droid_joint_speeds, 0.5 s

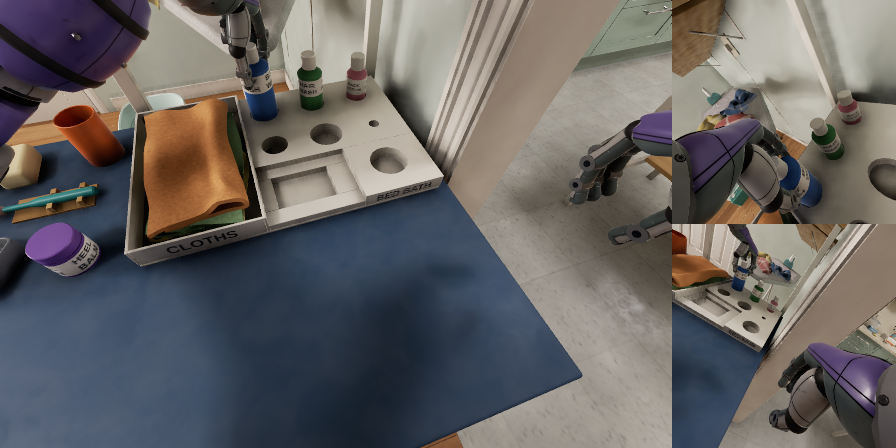R joints 113 87 -61 144 81 -71 39, 405 -228 122, 0 0 -100, 94 35 0, 34, tips 15 22 124, 21 71 126, 4 71 125, -12 72 122. L joints 104 42 -50 98 49 -89 42, 636 202 108, 2 0 -100, -100 -2 -2, 41, tips 15 -16 124, 24 -72 125, 6 -72 125, -10 -43 56. Torso joints 266. Base. Head 8 56. Camera 198 10 355, 55 8 -83, 14 -99 0

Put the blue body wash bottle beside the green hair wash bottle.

[0.00, 0.00, 0.00, 0.00, 0.00, 0.00, 0.00, 0.65, 0.000, 0.000, 0.000, 0.000, 0.000, 0.000, 0.000, 0.000, 0.000, 0.000, 0.000, 0.000, -0.05, 0.01, -0.01, 0.01, -0.03, 0.04, 0.01, 0.73, 0.000, 0.000, 0.000, 0.000, 0.000, 0.000, 0.000, 0.000, 0.000, 0.000, 0.000, 0.000, 0.000, 0.000, 0.000, 0.000, 0.00, 0.00]
